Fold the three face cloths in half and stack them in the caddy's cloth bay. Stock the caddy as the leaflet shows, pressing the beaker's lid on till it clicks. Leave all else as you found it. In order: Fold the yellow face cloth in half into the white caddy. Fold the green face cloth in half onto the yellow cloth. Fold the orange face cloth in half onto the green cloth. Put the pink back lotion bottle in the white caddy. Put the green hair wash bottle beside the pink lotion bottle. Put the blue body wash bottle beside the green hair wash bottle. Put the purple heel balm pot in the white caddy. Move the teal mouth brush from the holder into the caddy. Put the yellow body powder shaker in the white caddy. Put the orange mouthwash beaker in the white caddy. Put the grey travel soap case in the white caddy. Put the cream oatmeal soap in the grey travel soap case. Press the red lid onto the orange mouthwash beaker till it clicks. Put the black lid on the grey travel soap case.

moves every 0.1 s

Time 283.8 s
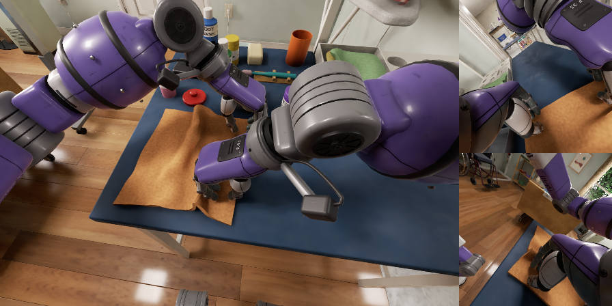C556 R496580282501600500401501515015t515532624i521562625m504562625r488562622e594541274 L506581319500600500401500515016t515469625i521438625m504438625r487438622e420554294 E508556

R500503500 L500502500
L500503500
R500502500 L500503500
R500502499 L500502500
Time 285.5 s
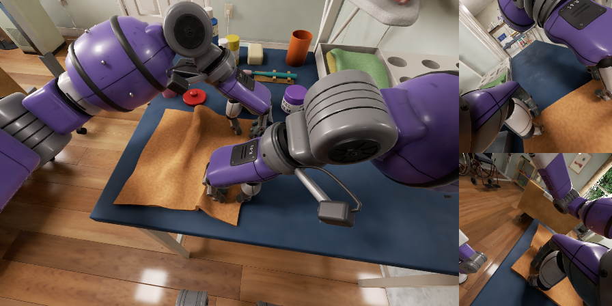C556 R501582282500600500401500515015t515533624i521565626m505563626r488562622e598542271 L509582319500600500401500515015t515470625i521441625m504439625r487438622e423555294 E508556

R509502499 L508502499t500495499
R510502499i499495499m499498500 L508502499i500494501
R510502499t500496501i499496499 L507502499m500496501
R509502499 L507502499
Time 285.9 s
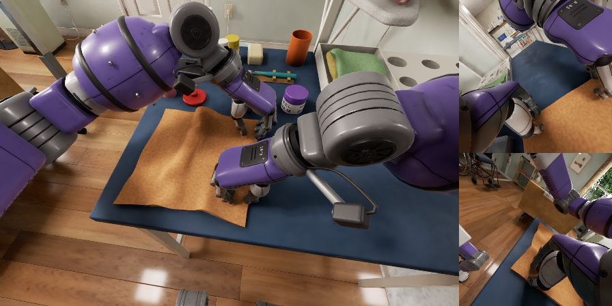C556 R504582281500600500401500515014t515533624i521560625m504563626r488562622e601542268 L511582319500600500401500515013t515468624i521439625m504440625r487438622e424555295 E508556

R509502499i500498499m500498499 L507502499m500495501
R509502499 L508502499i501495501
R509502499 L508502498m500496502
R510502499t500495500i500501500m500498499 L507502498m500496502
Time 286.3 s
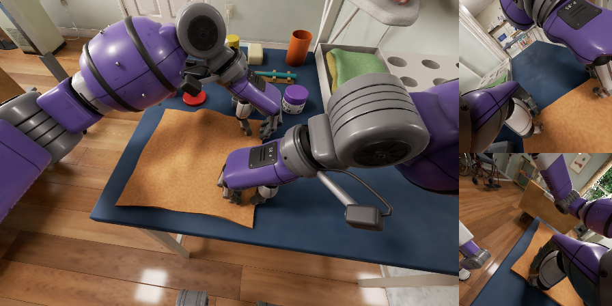C556 R507582281500600500401500515013t515533624i521560625m504562625r488562622e603541266 L513582319500600500401500515014t515468624i521438625m504438625r487438622e426555296 E508556

R510502499 L507502499
R509502499 L508502499
R508502499i501500500 L507502499
R506501500i501500500 L505502499t500499500
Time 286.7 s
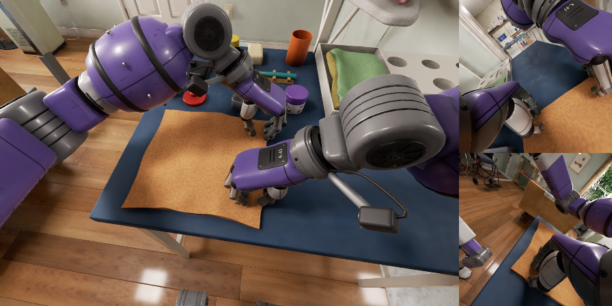C556 R510582280500600500401500515015t515532624i521561625m504562625r488562622e605541263 L516582318500600500401500515015t515468624i521438625m504438625r487438622e428555296 E508556

R504501500t500501500i500499500r500496500
Rt500506499i500497499r500494500
Rt500508498i499496499m500498499 Li500496501
hold
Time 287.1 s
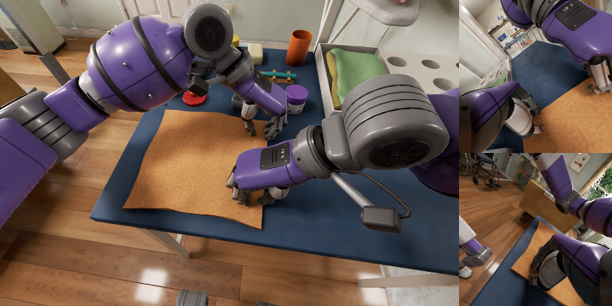C556 R510582280501600500401501515008t515537623i521559625m504561625r488557622e606541262 L516582318500600500401500515015t515468624i521438625m504438625r487438622e428555296 E508556

Rt500503499 Li500497501
Rt500499501i500499500m500499500
R500499500t500497501i501500500 L501500500m500496501
R500496500t500497501r500499500 L501497500499500500500
R500494501500499500500t500497501 L500495499i499497500
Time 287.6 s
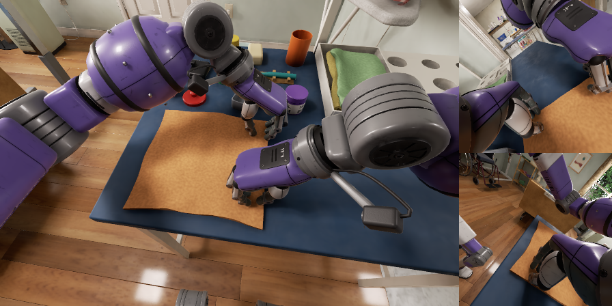C556 R510581280501600500401501516008t515536623i521559625m504561625r488556622e606540262 L516582318500600500401500515016t515467624i521437626m504436626r487438622e428555296 E508556

R499493501i500501501 L499493499t499500500
Rt500496501i500503501m500502501r500507500 L499494500t500501500i500502499m500502499
R499498500 L500497500500499500500m500503499
L500500500i501503500m500503499
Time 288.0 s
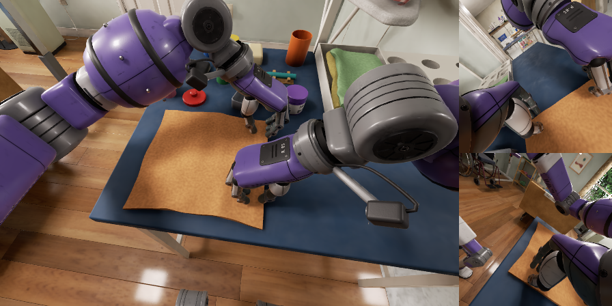C556 R510580281501600500401501515014t515533624i521561625m504562625r488561622e605539263 L516579318500600499401500515016t515468624i521437625m504436626r487438622e428554297 E508556

hold
Li500501500
R499499500t500495500i500505500m500504500r500504500 L499499500t500506500i500495500m500495500r500494500
R497497501t500490500i500510500m500510500r500510500 L497497500t500512500i500489500m500489500r500490500
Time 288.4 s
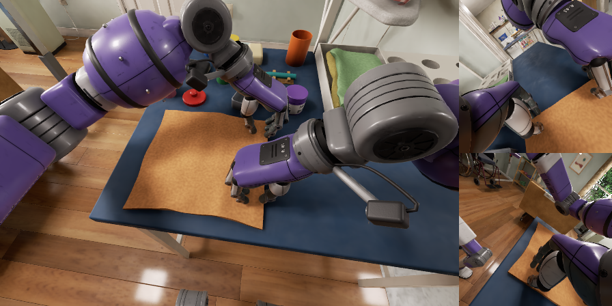C556 R510579280501600500401501515017t515531624i521562625m504563625r488563622e605539263 L515580318500600499401500514017t515469624i521437625m504437625r487437622e428554297 E508556

R492496502500499500500t500485500i500515500m500514500r500510500 L492495500t500516500i500485500m500485500r500488500
R487496504t500488500i500512500m500512500r500511500 L487496501r500489500
R483498505r500508500 L482497501t500506500
R481499505 L480499502
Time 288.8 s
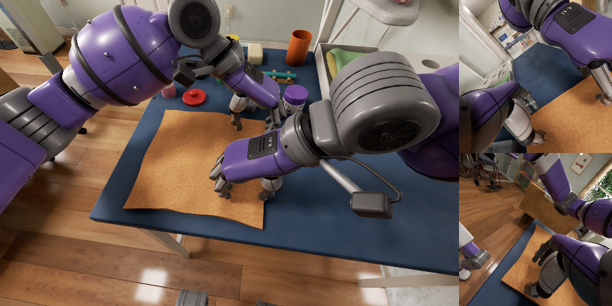C556 R505578282501600500401501514046t515516624i521577626m504578626r488577622e601539268 L511578318500600499401500514047t515484624i521423625m504422625r487423622e424554296 E508556

R478499505 L478499502
R478499506 L477499502
R477499505 L476499502
R478500506 L477500501
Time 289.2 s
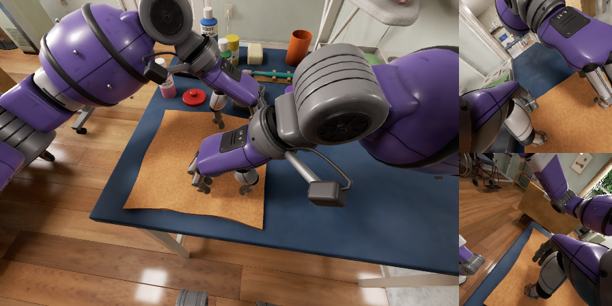C556 R496577284501600499401501514048t515515624i521578626m504578626r488579622e593540275 L501577319500600500401500514048t515485624i521422625m504422625r487422622e417553292 E508556

R479500505 L478500502
R481500505 L480500502
R483501504 L483501501
R488503503 L488503501
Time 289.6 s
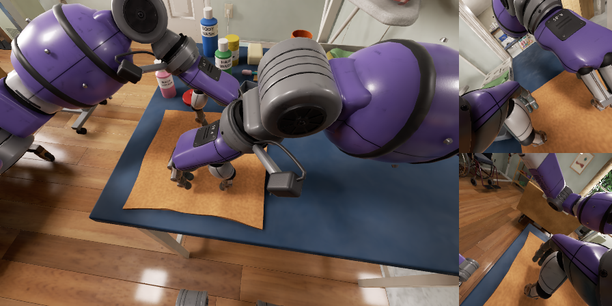C556 R488578286501600499401501514048t515515624i521578626m504578626r488579622e585541281 L493578319500600500401500514048t515485624i521422625m504422625r487422622e411553289 E508556

R492504502 L492504501
R495505501e497500502 L495505501
R497506500 L497506501
R498506500 L497506500
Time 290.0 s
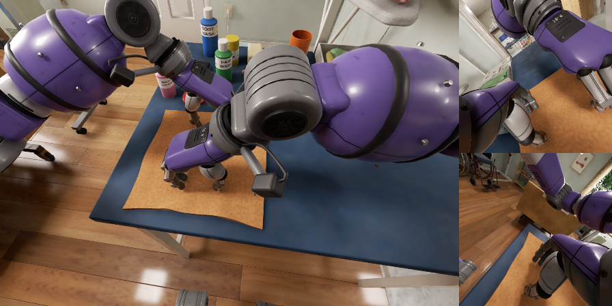C556 R485580287501600500401501514048t515515624i521578626m504578626r488579622e582542282 L490580320500600499401500514048t515485624i521422625m504422625r487422622e409553288 E508556

R498505500 L498505500
hold
hold
hold
hold
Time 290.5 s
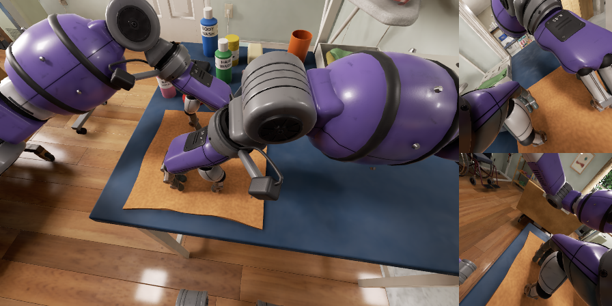C556 R485581287501600500401501514048t515515624i521578626m504578626r488579622e582543282 L490581320500600499401500514048t515485624i521422625m504422625r487422622e408554287 E508556

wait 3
L500501500
R500502500 L500502500
R500503500 L500503500
R500503500 L500503500
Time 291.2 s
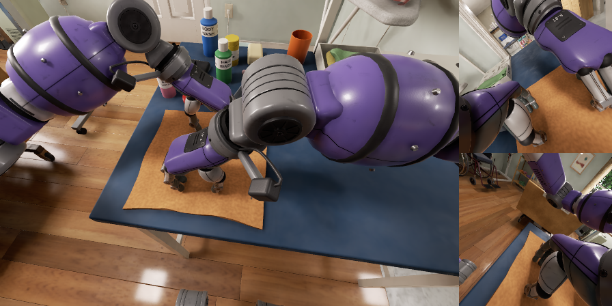C556 R485582287501600500401501514048t515515624i521578626m504578625r488579622e582543282 L490582320500600499401500514048t515485624i521422625m504422625r487422622e409554287 E508556

R500503500 L500504500
L500504500
R501503500i499501500 L500504500
hold
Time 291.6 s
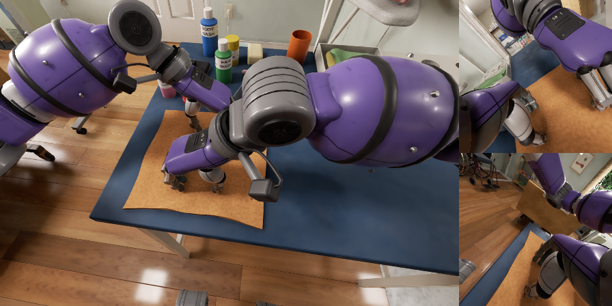C556 R485582287500600500401500514048t515515624i521578625m504578625r488579622e582543282 L490582320500600500401500514048t515485624i521422625m504422625r487422622e408554287 E508556

Rm501500500 Li500499500
Rm501500500
hold
Li499499500m500499501
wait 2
Rt500505500i500495500m500496500r500495500 Lt500495500i500505500m500504500r500505500
Rt500511500i500489500m500490500r500489500 Lt500489500i500510500m500510500r500511500
Rt500512500i500488500m500488500r500488500 Lt500488500i500512500m500512500r500512500
Rt500512500i500487500m500488500r500489500 L499504500t501500500i500512500m500503500r500511500
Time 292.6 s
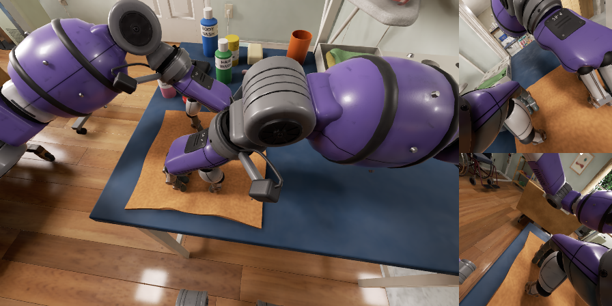C556 R485582287500600500401500514036t515521625i521572626m504572625r488569622e582544282 L490582320500600500401500514037t515480625i521429626m504427626r487431622e408554287 E508556

Rt500510500i500492500m500495500r500495500 Lt501495499i500503499m500502499r500503500
Rt500506500i500497499m500495500r500496500 Lt501488498i500505499m500504499r500502500
Rt501504499i500493499m500498500r500496500 Lt501482497i500508498m500505499
Rt501510497i500489497m500496499r500495500
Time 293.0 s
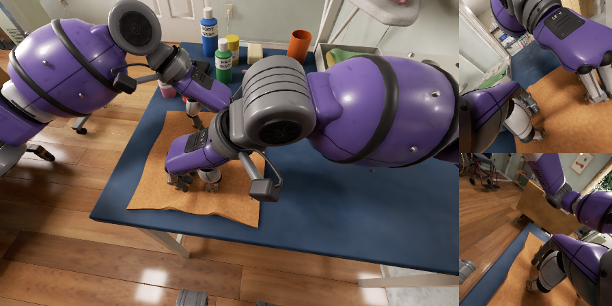C556 R485582287500600500401500514027t515525625i521570626m504566626r488562622e582543282 L490582320500600500401500514028t515474624i521433625m504430625r487436622e408554287 E508556

Rt501515496i499486497m500495498 Lt501487497i500508498m500505499r500502500
Rt501516495i499487496 L500503500i500507498m500505499r500502500
Rt501512497i500492498 Lt500495499r500503500
Ri500495499m500499500r500499500 L499503501i500506499m500505500
